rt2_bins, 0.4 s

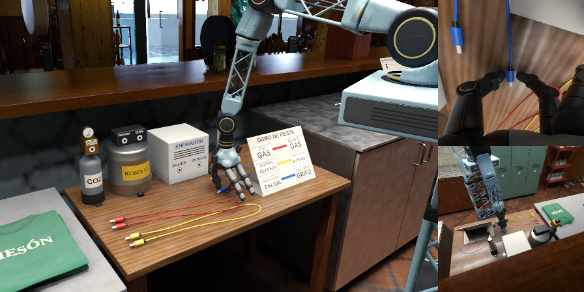R 673 -98 26, 3 -1 -100, -99 14 -3, 21, tips 0 -23 176, 30 125 157, 0 21 178, -30 124 157. Base. Camera -38 1040 716, 51 -78 -36, -83 -55 3

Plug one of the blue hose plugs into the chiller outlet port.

0 140 110 157 127 121 109 219 128 128 128 128 128 128 128 128 128 128 128 128 128 128 128
